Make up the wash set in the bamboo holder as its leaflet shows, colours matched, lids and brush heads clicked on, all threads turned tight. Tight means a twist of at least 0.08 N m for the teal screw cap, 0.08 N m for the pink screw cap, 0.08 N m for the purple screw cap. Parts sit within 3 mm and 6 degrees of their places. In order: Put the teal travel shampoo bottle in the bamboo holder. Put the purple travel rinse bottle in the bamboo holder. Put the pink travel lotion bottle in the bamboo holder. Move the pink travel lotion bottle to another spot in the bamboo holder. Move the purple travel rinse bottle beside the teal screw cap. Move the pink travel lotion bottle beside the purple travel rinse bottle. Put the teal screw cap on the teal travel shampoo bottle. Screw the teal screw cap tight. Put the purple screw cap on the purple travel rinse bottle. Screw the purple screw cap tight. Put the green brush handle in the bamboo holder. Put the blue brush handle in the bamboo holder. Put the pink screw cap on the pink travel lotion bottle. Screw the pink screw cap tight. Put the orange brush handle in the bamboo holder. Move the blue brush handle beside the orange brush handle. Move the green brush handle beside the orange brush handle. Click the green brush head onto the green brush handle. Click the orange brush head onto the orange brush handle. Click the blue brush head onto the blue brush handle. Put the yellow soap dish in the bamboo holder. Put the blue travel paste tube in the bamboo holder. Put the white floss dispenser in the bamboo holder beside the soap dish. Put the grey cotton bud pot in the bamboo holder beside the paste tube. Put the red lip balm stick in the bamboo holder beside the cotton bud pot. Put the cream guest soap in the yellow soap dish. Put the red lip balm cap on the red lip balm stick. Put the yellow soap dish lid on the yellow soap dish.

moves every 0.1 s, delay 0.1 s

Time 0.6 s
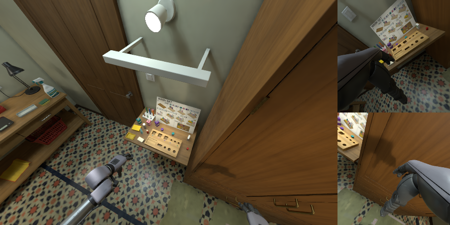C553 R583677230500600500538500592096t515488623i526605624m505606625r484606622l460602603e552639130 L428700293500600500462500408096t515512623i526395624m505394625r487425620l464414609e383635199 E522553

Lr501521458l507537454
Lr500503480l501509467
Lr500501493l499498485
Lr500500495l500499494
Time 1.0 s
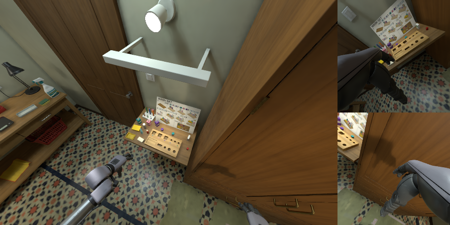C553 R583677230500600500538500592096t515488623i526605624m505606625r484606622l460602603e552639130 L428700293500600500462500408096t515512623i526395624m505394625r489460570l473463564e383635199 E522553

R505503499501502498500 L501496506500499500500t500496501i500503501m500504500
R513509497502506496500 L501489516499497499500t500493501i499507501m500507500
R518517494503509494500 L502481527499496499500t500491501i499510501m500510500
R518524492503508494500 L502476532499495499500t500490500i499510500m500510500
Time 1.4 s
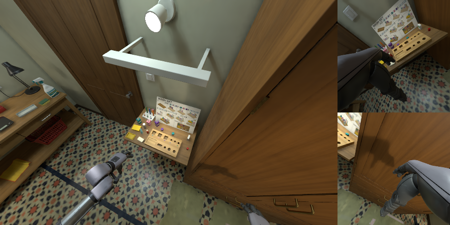C553 R586679229504600502543497590096t515488623i526605624m505606625r484606622l460602603e552638129 L429697297501600499464500407092t515507624i525401626m505399625r489460566l473463560e383636201 E522553

R510530490 L502473533499494499500t500490500i499509500m500511500
R501533491499498500500 L501469535499493500500t500489500i499510500m500511500
R492529494498493504500 L500465535500493500500t500489500i499510500m500511500
R488523497497491507500 L500462534500492500500t500489500i499510500m500511500
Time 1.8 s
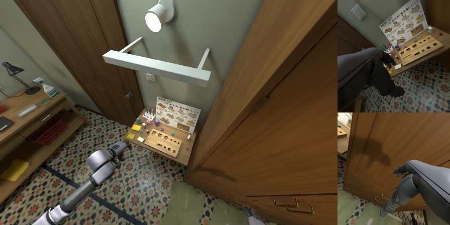C553 R589691226506600502545495589096t515488623i526605624m505606625r484606622l460602603e549637127 L429685311502600498473499404065t515494624i524414626m505413625r489460566l473463560e379637216 E522553

R489515498497493506500 L499460533500492500500t500495500i500503500m500505500
R494506500499497503500 L497460530500492501500t500497500i500504500m500504500
L496460526501492501500i500502500
L496462523501491501500t500492499i500506499m500505499r500499498l500500498
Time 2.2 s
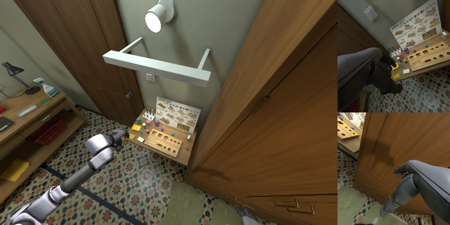C553 R585696225500600500538500592096t515488623i526605624m505606625r484606622l460602603e549637127 L429669324502600498484499401050t515486624i523421626m505421625r489460566l473463560e376633233 E522553

L495466519501492501500t500498500i500501500m500501500r500499500l500500499
L495469516501493501500m500499500
L496478510501495501500i500498500r500501501l500500501
L499490504500498501500
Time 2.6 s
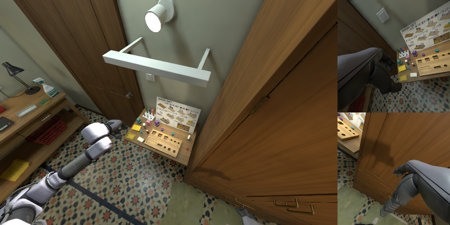C553 R585696225500600500538500592096t515488623i526605624m505606625r484606622l460602603e549637127 L427655331501600500495500400046t515483624i523423626m505423625r489459566l473463559e373628244 E522553

hold
hold
hold
B499503497
B497510489
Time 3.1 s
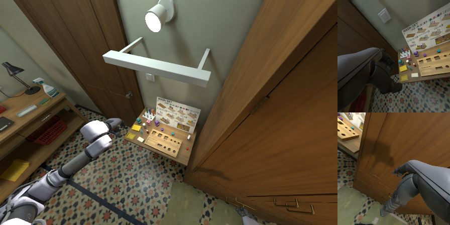C553 R585696225500600500538500592096t515488623i526605624m505606625r484606622l460602603e549637127 L427654332500600500496500400047t515484624i523422625m505422625r489460566l473463560e374628246 E522553

B494521477
B492532464
B490542454
B488550444
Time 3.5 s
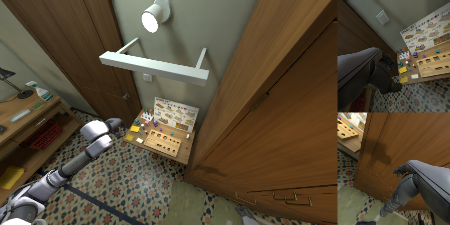C552 R586693225500600500539500592096t515488623i526605624m505606625r484606622l460602603e549634127 L428650333500600500495500400047t515484624i523422625m505422625r489460566l473463560e374625248 E522553

B486558436
B485562431
B485566427
B485569424
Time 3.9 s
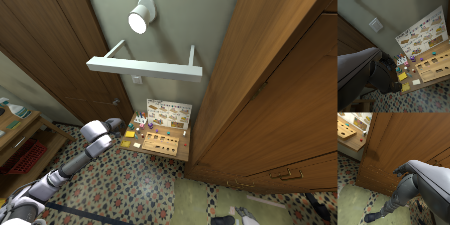C553 R586695223500600500540500592096t515488623i526605624m505606625r484606622l460602603e548636125 L429652332500600500494500400047t515484624i523422625m505422625r489460566l473463560e374627248 E522553

B485569424
B485568424
B485565427
B486560433
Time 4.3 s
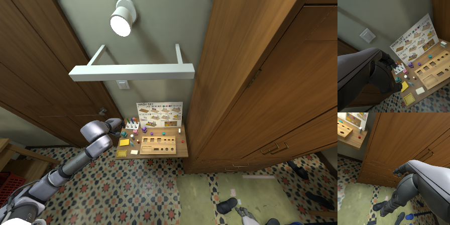C553 R583695221500600500541500591096t515488623i526605624m505606625r484606622l460602603e544636124 L427652331500600500493500400047t515484624i523422625m505422625r489460566l473463560e372627248 E522553

B488554440
B489546449
B491535460
B493526470
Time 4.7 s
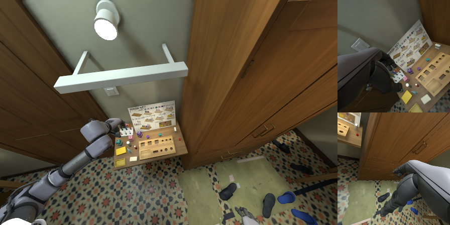C552 R584694225500600500540500592096t515488623i526605624m505606625r484606622l460602603e546635127 L428651334500600500494500400047t515484624i523422625m505422625r489460566l473463560e374626250 E522553

B496516482
hold
hold
hold
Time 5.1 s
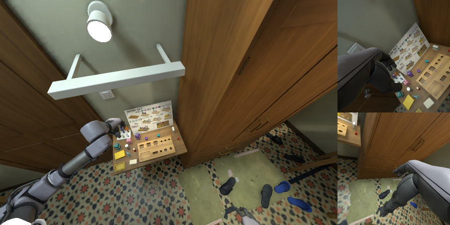C553 R584693225500600500539500592096t515488623i526605624m505606625r484606622l460602603e547634127 L426650333500600500495500400047t515484624i523422625m505422625r489460566l473463560e373624248 E522553

hold
hold
hold
E504501
E523508
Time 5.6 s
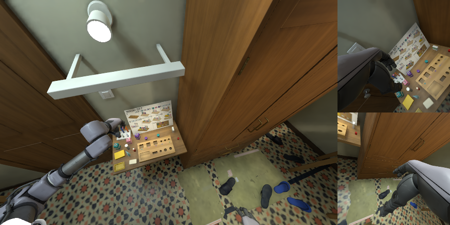C553 R584693225500600500539500592096t515488623i526605624m505606625r484606622l460602603e547634127 L426650333500600500495500400047t515484624i523422625m505422625r489460566l473463560e373624248 E522553

E552517
E577525
E586528
E569522
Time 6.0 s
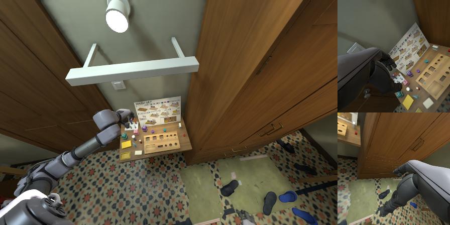C555 R589697220500600500549500587096t515488623i526605624m505606625r484606622l460602603e541638126 L443654344500600500484500401047t515484624i523422625m505422625r489460566l473463560e381628266 E531556

hold
hold
hold
hold
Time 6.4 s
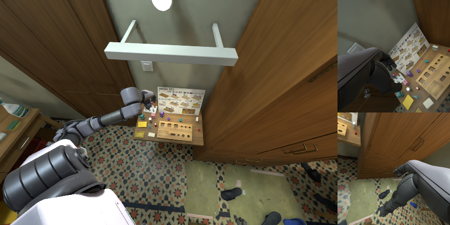C560 R576693196500600500570500571096t515488623i526605624m505606625r484606622l460602603e505634119 L469651355500600500458500409047t515484624i523422625m505422625r489460566l473463560e388625296 E545560

hold
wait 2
R500501500 L500501500
R500505500e500505500 L500505500e500505500
R500512500e500512500 L500512500e500512500
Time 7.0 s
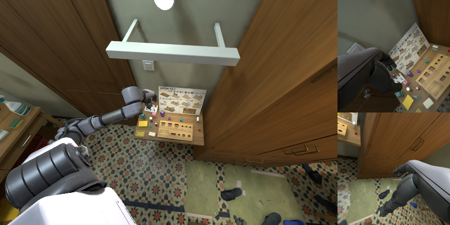C560 R576694195500600500571500570096t515488623i526605624m505606625r484606622l460602603e504634119 L471651355500600500457500410047t515484624i523422625m505422625r489460566l473463560e389625297 E545560

R500518500e500518500 L500518500e500518501
R500523500e499522501 L500523500e501524498
R500527500e498524503 L500527500e503528495
R500525500e499523502 L500526500e502527496
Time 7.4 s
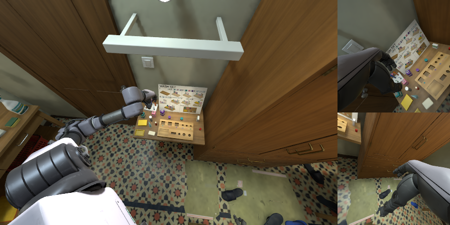C560 R579696193500600500571500570096t515488623i526605624m505606625r484606622l460602603e507635117 L473653353500600500457500410047t515484624i523422625m505422625r489460566l473463560e392626294 E545560

R500522500e500522500 L500523500e501523499
R500521500e500522499 L500521500e500521501
R500522500e500522500 L500521500e500522501
R500522500e500522500 L500522500e500522500
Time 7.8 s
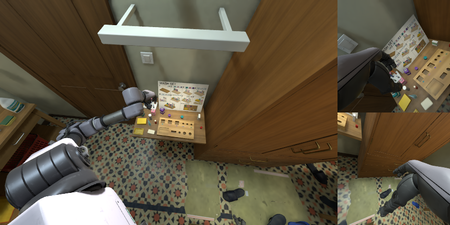C560 R579697194500600500571500571096t515488623i526605624m505606625r484606622l460602603e507635118 L473654354500600500458500409047t515484624i523422625m505422625r489460566l473463560e392627294 E545560

R500522500e500522500 L500522500e500522500
R500522500e500522500 L500522500e500522500
R500522500e500522500 L500522500e500522500
R500521500e500522500 L500521500e500522500
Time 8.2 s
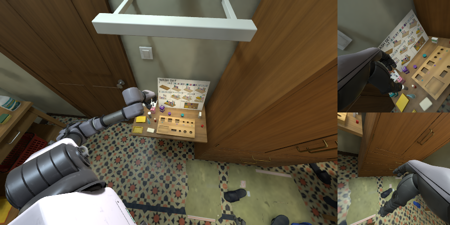C560 R579696193500600500571500571096t515488623i526605624m505606625r484606622l460602603e507635117 L472654352500600500458500409047t515484624i523422625m505422625r489460566l473463560e392627292 E545560

R500521500e500522500 L500521500e500521501
R500520500e500521499 L500520500e500520501
R500521500e500521500 L500521500e500521500
R500521500e500521500 L500521500e500521500
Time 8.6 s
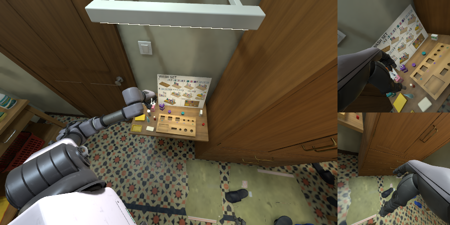C560 R577700197500600500571500570096t515488623i526605624m505606625r484606622l460602603e504639121 L472658357500600500457500410047t515484624i523422625m505422625r489460566l473463560e391631298 E545560

R500520500e500521499 L500520500e499520501
R500516500e502520497 L500516500e497516505
R500511500e502515497 L500511500e497510505
Le498505503
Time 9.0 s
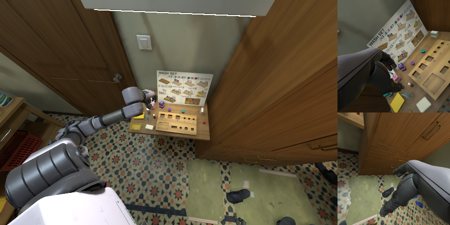C561 R575689192500600500572500570096t515488623i526605624m505606625r484606622l460602603e502629116 L471647352500600500456500410047t515484624i523422625m505422625r489460566l473463560e389620294 E545560

hold
R500501500
hold
hold
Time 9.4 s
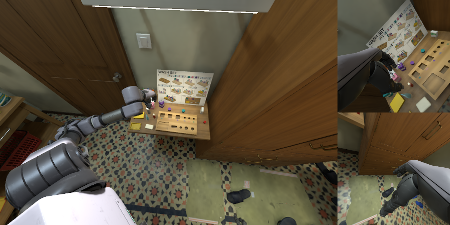C561 R575688192500600500572500570096t515488623i526605624m505606625r484606622l460602603e503629116 L471645352500600500456500410047t515484624i523422625m505422625r489460566l473463560e389619295 E545560

L493503506500493500500
L485507513500485500500
L476516520500476500500
L471523524500468500500
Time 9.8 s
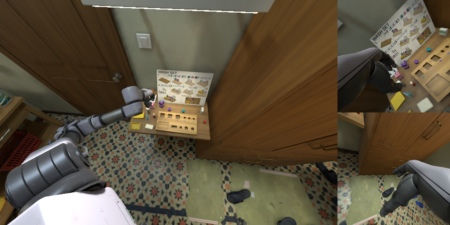C561 R575688192500600500572500570096t515488623i526605624m505606625r484606622l460602603e503629116 L468647356500600500469500405047t515484624i523422625m505422625r489460566l473463560e389619295 E545560

L468529527500463500500
L468530527500462501500
L467531528501462501500
L467532528501461501500
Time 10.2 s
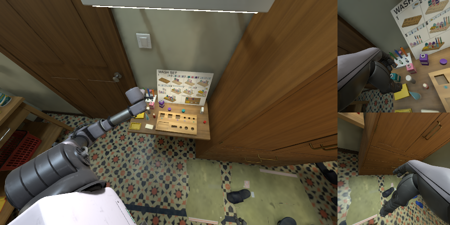C561 R575688192500600500572500570096t515488623i526605624m505606625r484606622l460602603e503629116 L455658367501600499520499402047t515484624i523422625m505422625r489460566l473463560e396627291 E545560

L467533528501461501500
L469532527500461501500
L472530524500465501500
L476529521500468501500
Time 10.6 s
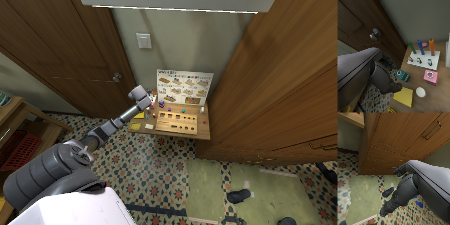C561 R575688192500600500572500570096t515488623i526605624m505606625r484606622l460602603e503629116 L441671378501600499568499427047t515484624i523422625m505422625r489460566l473463560e408633293 E545560

L484525514501477501500
L491519508501485501500
L496512503501493501500
L499506502
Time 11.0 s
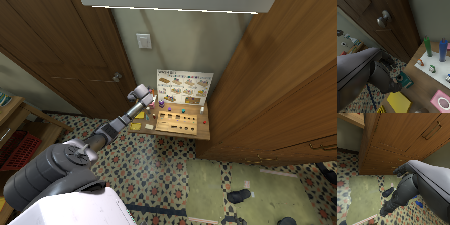C561 R575688192500600500572500570096t515488623i526605624m505606625r484606622l460602603e503629116 L435681384500600500586500449047t515484624i523422625m505422625r489460566l473463560e419634297 E545560

L500503501500499500500
hold
L500500500500500500500
hold
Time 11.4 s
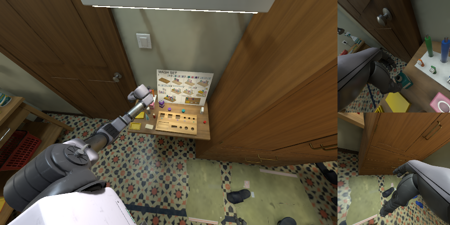C561 R575688192500600500572500570096t515488623i526605624m505606625r484606622l460602603e503629116 L435682384500600500587500451047t515484624i523422625m505422625r489460566l473463560e420634297 E545560

hold
L498506499500495500500
L497512499500491500500
L498518499500492500500
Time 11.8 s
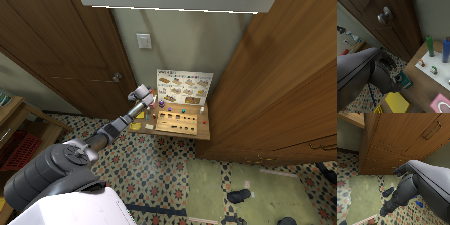C561 R575688192500600500572500570096t515488623i526605624m505606625r484606622l460602603e503629116 L435683384500600500589500454047t515484624i523422625m505422625r489460566l473463560e421634297 E545560

L500521500
L500520500
L500516500t500498500i500502500m500502500
L500510500t500495500i500505500m500505500
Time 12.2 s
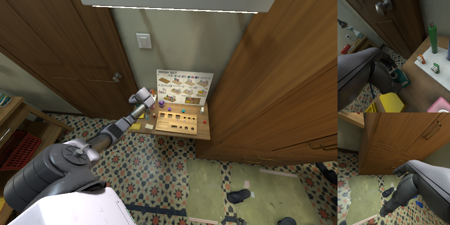C561 R575688192500600500572500570096t515488623i526605624m505606625r484606622l460602603e503629116 L434691384500600500591500459047t515484624i523422625m505422625r489460566l473463560e425635297 E545560

L500505500t500495500
L500502500t500496500i500505500m500505500
Lt500496500i500505500m500505500
Lt500496500i500505500m500505500
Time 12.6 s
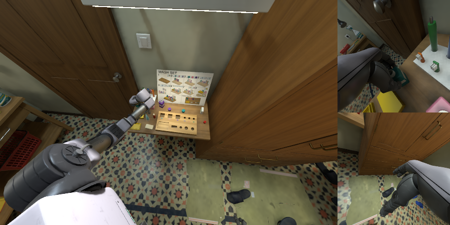C561 R575688192500600500572500570096t515488623i526605624m505606625r484606622l460602603e503629116 L434693384500600500591500458036t515479624i523428625m505428625r489460566l473463560e427636297 E545560

Lt500501500i500505500m500505500
Lt500496499i500501499m500501499
Lt501489498i500503499m500503499r500499498l500500498
Lt501482496i500505499m500504498r500500497
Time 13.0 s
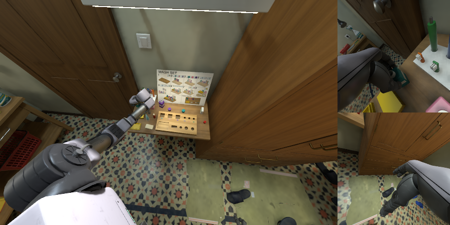C561 R575688192500600500572500570096t515488623i526605624m505606625r484606622l460602603e503629116 L435693384500600500591500458033t515479624i523430625m505431625r489460566l473463560e427636297 E545560

Li499507499m500506498r500500497l500500497
L500498500i499509498m500508497r500500497
L500488500500503500500m500509497r500500497l500500498
L501476499500508500500r500500497l500500498
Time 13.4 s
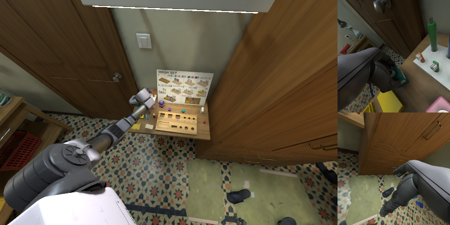C561 R575688192500600500572500570096t515488623i526605624m505606625r484606622l460602603e503629116 L435693384500600500591500458031t515476624i523430625m505430625r489460562l473463556e427636297 E545560

L506460498500516500500r500500497l500500498
L513451495500522500500
L527449490500527500500t502485497m500508498r500499497l500499498
L538458484499528500500
